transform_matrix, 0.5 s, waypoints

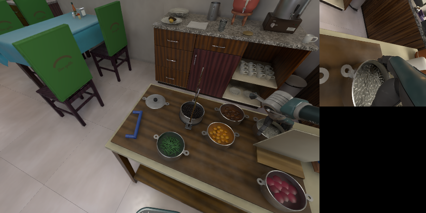R 527 -483 42, -24 -5 -97, 47 -88 -7, 96, tips 16 -22 118, 21 113 119, 3 112 122, -12 109 121, -28 105 102. Base. Head 7 49. Camera 131 4 603, 65 8 -75, 12 -99 0
matrix: 0.848 0.472 -0.241 0.527 0.475 -0.879 -0.049 -0.483 -0.235 -0.073 -0.969 0.042; gripper: 0.096; thumb: 0.016 -0.022 0.118; index: 0.021 0.113 0.119; middle: 0.003 0.112 0.122; ring: -0.012 0.109 0.121; little: -0.028 0.105 0.102
base: 0.000 0.000 0.000
head: 0.119 0.849

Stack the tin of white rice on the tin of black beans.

matrix: 0.888 0.391 -0.242 0.528 0.397 -0.918 -0.025 -0.475 -0.232 -0.074 -0.970 0.093; thumb: 0.014 0.004 0.125; index: 0.020 0.091 0.126; middle: 0.004 0.093 0.126; ring: -0.012 0.103 0.122; little: -0.028 0.104 0.102
